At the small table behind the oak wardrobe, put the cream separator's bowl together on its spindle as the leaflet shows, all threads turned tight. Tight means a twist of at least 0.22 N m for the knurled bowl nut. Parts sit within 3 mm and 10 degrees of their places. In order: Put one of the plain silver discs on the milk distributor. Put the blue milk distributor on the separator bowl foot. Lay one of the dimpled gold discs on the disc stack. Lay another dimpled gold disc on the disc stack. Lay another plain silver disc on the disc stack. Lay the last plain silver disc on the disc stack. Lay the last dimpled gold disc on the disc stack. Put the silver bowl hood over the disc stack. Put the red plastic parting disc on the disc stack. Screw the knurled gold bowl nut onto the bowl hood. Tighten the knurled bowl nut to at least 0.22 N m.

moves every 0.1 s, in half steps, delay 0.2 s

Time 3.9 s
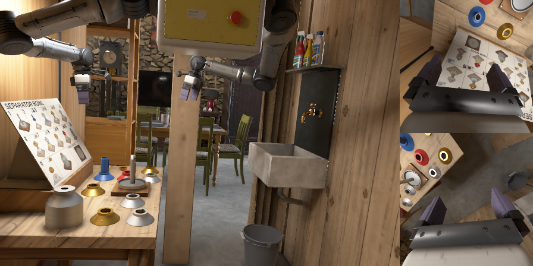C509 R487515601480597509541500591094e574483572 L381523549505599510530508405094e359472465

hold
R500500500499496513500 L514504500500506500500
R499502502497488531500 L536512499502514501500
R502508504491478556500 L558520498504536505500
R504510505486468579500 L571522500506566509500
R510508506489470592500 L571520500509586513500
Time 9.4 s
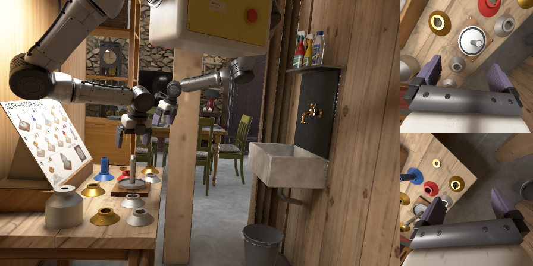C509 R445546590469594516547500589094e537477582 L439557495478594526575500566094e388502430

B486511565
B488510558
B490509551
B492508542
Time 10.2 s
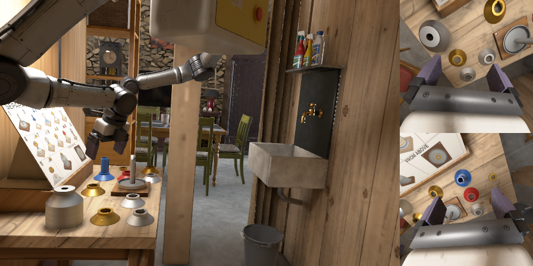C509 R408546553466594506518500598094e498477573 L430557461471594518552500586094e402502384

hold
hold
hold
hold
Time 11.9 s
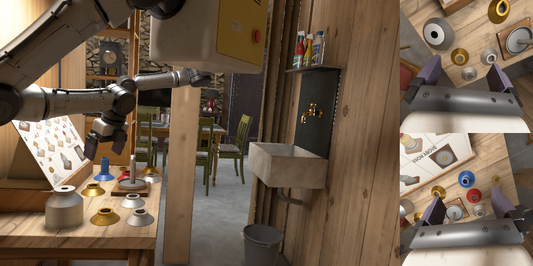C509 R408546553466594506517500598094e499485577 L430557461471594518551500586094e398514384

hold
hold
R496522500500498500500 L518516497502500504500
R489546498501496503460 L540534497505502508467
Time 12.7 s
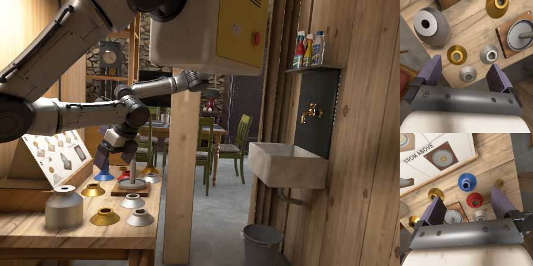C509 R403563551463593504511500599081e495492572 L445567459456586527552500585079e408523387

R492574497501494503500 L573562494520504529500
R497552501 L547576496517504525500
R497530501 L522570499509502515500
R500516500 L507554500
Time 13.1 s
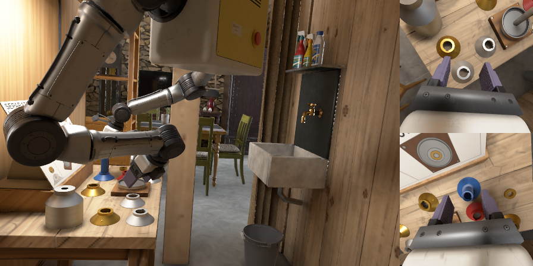C509 R401577551462592503507500600052e491500565 L458579458441571538555500584061e422533390

R500506500 L500536500500500500500
L498522499
hold
hold
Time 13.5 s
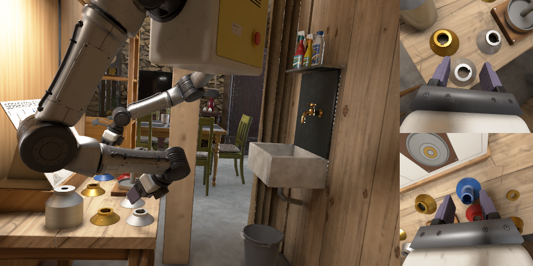C509 R401579551461592503507500600052e491501564 L459588458440569539555500584061e425535390

hold
hold
R500514500 L500520500e499502506
R502528501 L499538502
R503542499 L497538501
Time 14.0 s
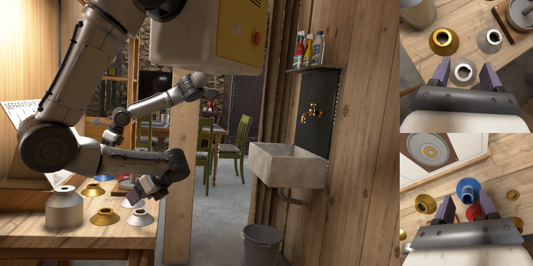C509 R401579551461592503507500600052e491501564 L459588458440570539555500584061e425535391

R503548499 L501530498500500500460
R501538498 L501520498500500500460
R500522500499498502460 L500510500501500498460
R499512502499500502460 L499504502
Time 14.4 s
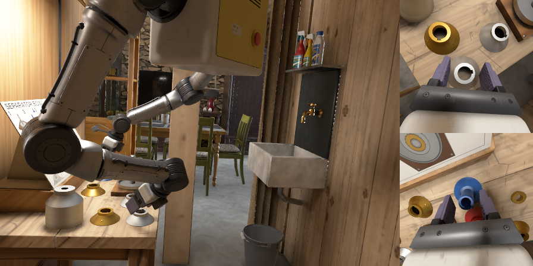C509 R402588551462592503507500600052e489505560 L459596458440569539555500584061e427536391

R499508502500500500460
L500500500500500500460
R500500500 L500500500500500500490
L500500500500500500490
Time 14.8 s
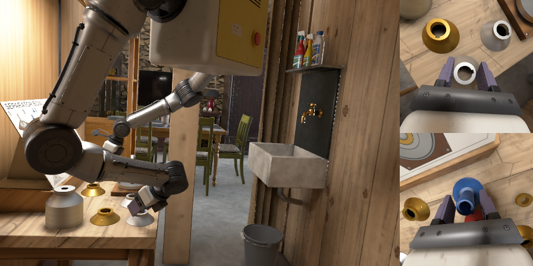C509 R402591551461592502506501600052e489506559 L459597458440570540555500584045e427536391

L500500500500500500490
hold
R500500500500500500460
R500500500500500500463
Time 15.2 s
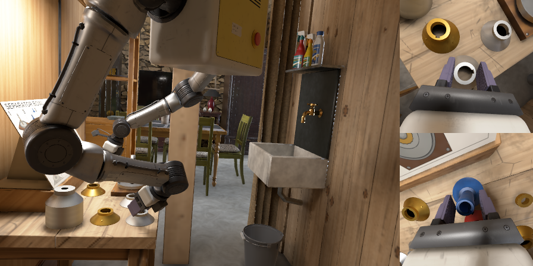C509 R402591551461592502506500600041e489506559 L459597458440570540555500584045e427536391

hold
hold
R501478498
R505452496500502500500
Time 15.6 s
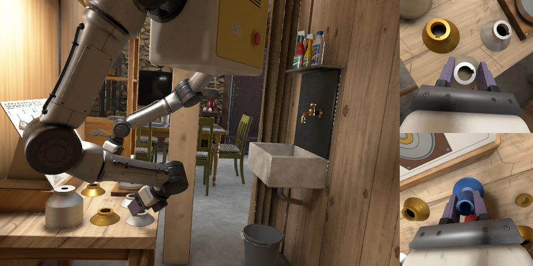C509 R402591551461592502506500600030e489506559 L459597458440570540555500584045e427536391

R516428489502508501500
R532414475500512500500
R545412462500516500500
R551418456500520500500
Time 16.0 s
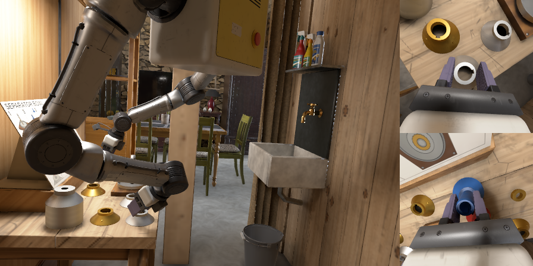C509 R404579549461592504510500599030e495501566 L459597458440570540555500584045e427536391

R557426451498522499500
R561430448498524499500
R565434446500522500500
R567438443500522500500
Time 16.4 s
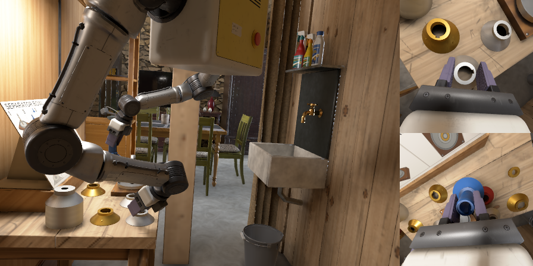C509 R417560538462592511527500596030e504498572 L459597458440570540555500584045e427536391

R568444441498522499500
R569454439499520497500
R565476446501514498500
R552500455500508500500
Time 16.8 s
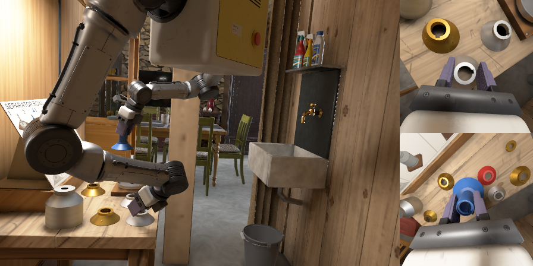C509 R430548527464592516541501591030e508498573 L459597458440570540555500584045e427536391

R532522471
R516532486
R505528496
R501518498
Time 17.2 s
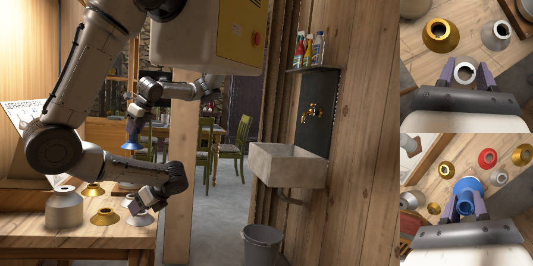C509 R440549519465592518546500589030e510502571 L459597458440570540555500584045e427536391

R500508500
R500502500500502500500
hold
R500498500500500500500
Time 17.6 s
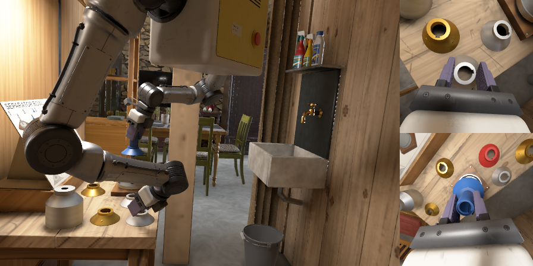C509 R440553518465592518546500589030e511503571 L459597458440570540555500584045e427536391

R500500500
R500510500
R498522499
R498534499
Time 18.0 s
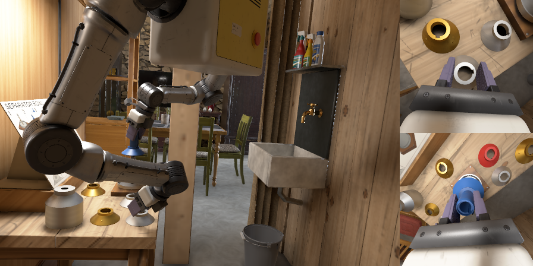C509 R440554518465592518546500589030e511504570 L459597458440570540555500584045e427536391

R500542500
R502544501
R500544500
R500552500
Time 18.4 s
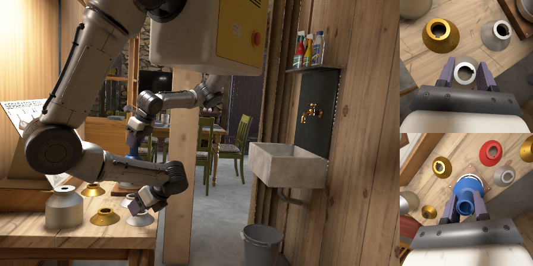C509 R440562518465592518546500589030e512507568 L459597458440570540555500584045e427536391

R500562500
R500568500
R501566498
R500550500
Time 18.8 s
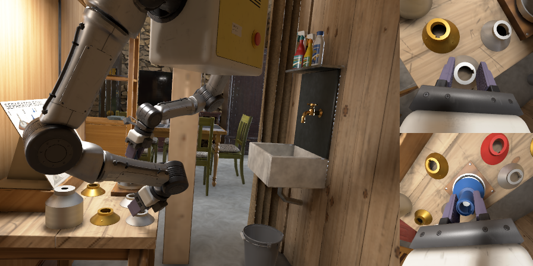C509 R440575518465592518546500589030e512511565 L459597458440570540555500584045e427536391

R500532500
R500514500
hold
hold
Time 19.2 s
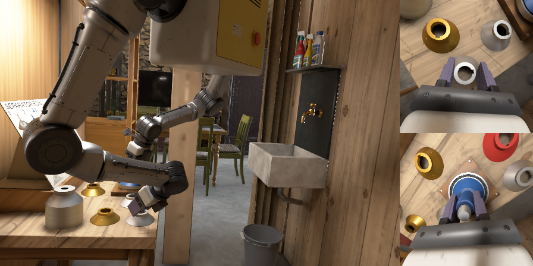C509 R440583518465592518546500589030e513514562 L459597458440570540555500584045e427536391

R500502500500500500522
hold
hold
hold
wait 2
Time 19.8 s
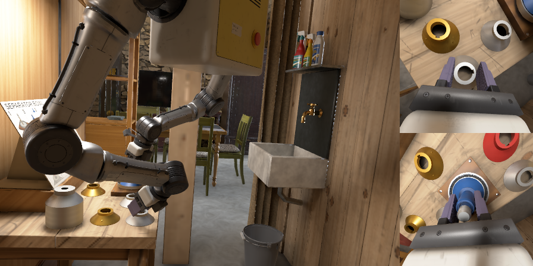C509 R440583518465592518546500589046e513514562 L459597458440570540555500584045e427536391

hold
hold
R504488498 L500488500
R510470495 L499468502500502500500
R519452493 L496446514500508500500
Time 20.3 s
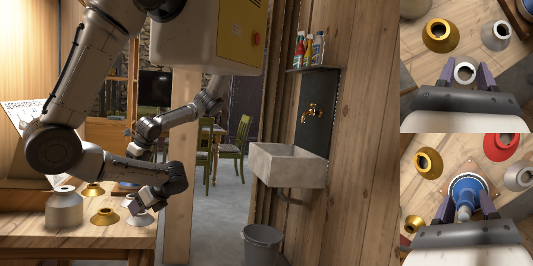C509 R440583518465592518546500589052e513514563 L459597458440570540555500584045e427536391

R524438492 L490426534500518500500
R522436509502502501500 L484418551500532500500e443470530
R517444537502504504500 L481422564501542503500e431458539
R511460566503508507509 L480432570502548501500e428452542
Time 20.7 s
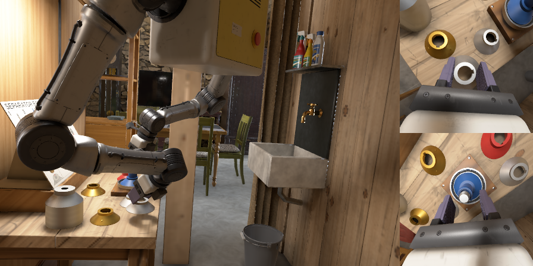C509 R445570517465592518546500589052e516510567 L457581464446570547566500575045e419532394

R506478591505512510500 L481438575500550500500
R502490605509514513500 L478444576500552500500
R497498609510514514500 L478446581500550500500
R497506609510516514500 L477452582500550500500
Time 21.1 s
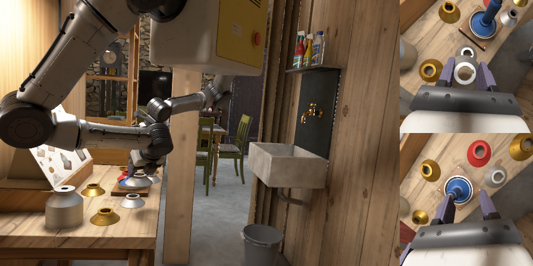C509 R447565532461589524552500585060e526502574 L453569478464569562586500550045e403520404

R496512608509516515500 L478458583500550500500
R496516608510516514500 L476466584500550500500
R494522607510516514500 L475472588501550498500
R495528603512516515500 L473484589499546497500
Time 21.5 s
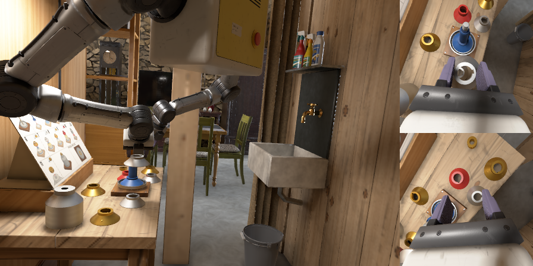C509 R446566556455582535562500579061e533497577 L449559496489569571599501515045e391503416

R497536599511516512500 L473496589498542499500
R498548591511512509500 L477516578500530500500
R495562575507508507500 L484536556500516500500
R500566545504506505500 L491548530500506500500
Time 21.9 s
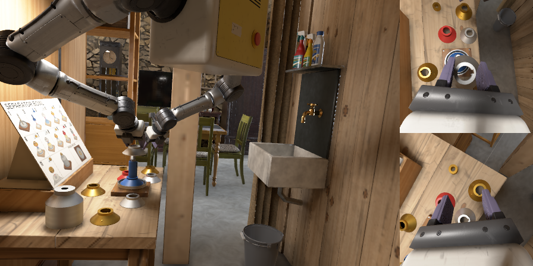C509 R444575581452574548571500570061e535499576 L442558518515569570598500480045e387488431

R500556519 L496548510
R499540502500500500500 L500538500
R498524499 L501524498500500500500
R500512500 L500512500
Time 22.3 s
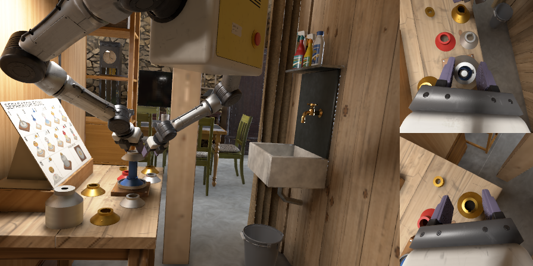C509 R444587588452572550573500569061e532505572 L441567521517570570597500477045e391493434

R500504500 L500504500
hold
hold
hold
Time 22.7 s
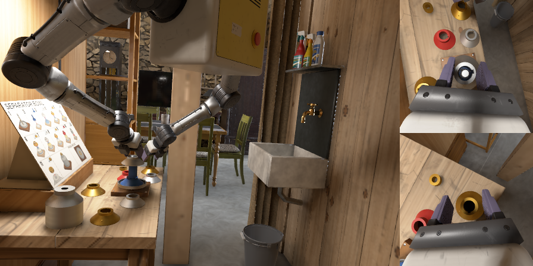C509 R444588588452572550573500569061e531505572 L441569521517569570597500477045e391494434

R501520498 L500510500
R502540497 L498522499
R503542495 L499534497
R501530498500500500460 L501542498
R500518500500500500460 L502558501
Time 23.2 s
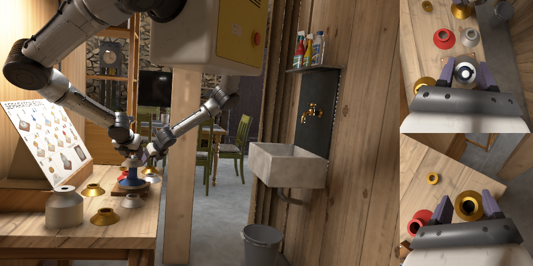C509 R445594587452572550573500569061e530509569 L441572521517570570597500477045e393497433

R500510500500500500460 L500566500
L499554497
R500500500500500500460 L498534499500500500516
R500500500500500500460 L499516502
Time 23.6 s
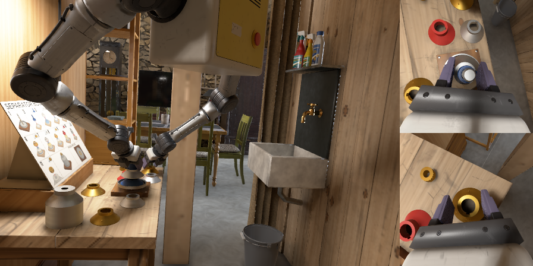C509 R445597587452572550573500569046e529511568 L441585521517569570597500477045e398505433

R500500500500500500490 L500504500
R502500501500500500490 L500498500
R500500500500500500490
hold
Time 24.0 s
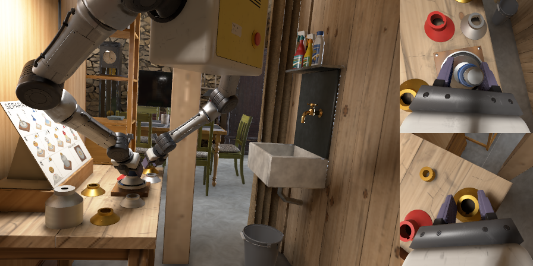C509 R445597587452572550573500569045e529511568 L441587521517569570597500477059e399507433

hold
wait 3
R500478496 L496488483
R499456487500496500500 L492474464500496500500
R493436462500486500500 L486466447493478500500
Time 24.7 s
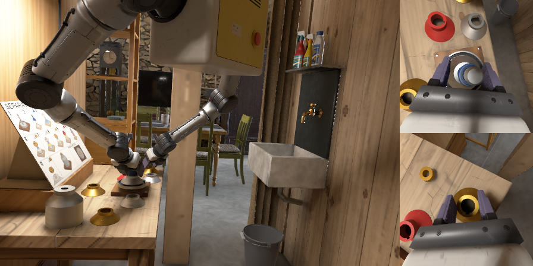C509 R445597587452572550573500569045e529510569 L441587521517569570597500477061e398506432

R491426435500474500500 L485466434485460502500
R491426421500462500500 L489474427478446501500
R490432414500454500500 L494486427478440498500
R488434410500450500500 L500498425479440496500
